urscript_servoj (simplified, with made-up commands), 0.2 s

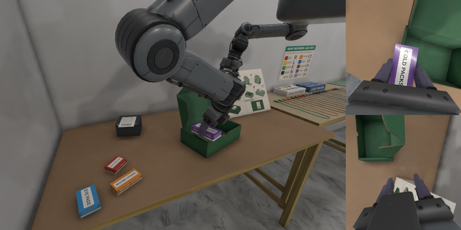R joints 28 61 -48 123 -65 -22 38, 373 -202 244, 18 37 -91, 98 0 19, 56. L joints 36 48 -112 124 19 -73 -97, 253 143 122, 42 -2 -91, -6 -100 0, 57. Torso joints 618. Base. Camera -57 675 461, 62 -67 -41, -73 -68 -1
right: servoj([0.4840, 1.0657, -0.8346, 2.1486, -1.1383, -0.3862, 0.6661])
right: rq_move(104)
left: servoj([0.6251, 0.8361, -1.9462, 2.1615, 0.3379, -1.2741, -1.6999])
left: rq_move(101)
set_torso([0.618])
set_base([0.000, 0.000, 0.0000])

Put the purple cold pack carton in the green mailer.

right: servoj([0.4833, 1.0663, -0.8345, 2.1488, -1.1371, -0.3855, 0.6655])
left: servoj([0.5919, 0.6795, -1.9006, 2.1001, 0.2990, -1.3609, -1.6946])
left: rq_move(117)
set_base([0.000, 0.000, -0.0001])
